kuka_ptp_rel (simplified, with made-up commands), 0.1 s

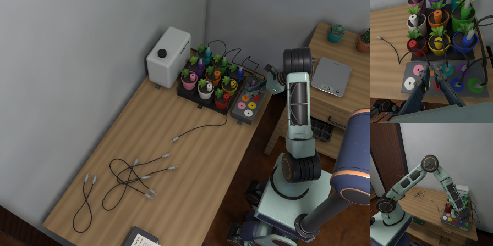R joints 54 48 -25 107 75 61 -145, 332 -410 100, 61 17 -77, 24 -97 -2, 12. Torso joints 400. Base. Camera 179 608 1511, 22 -44 -87, -89 -46 0

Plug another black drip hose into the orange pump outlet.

PTP_REL {A1 -0.08, A2 0.16, A3 0.19, A4 0.19, A5 0.31, A6 -0.28, A7 -0.28}
GRIP(0.0)
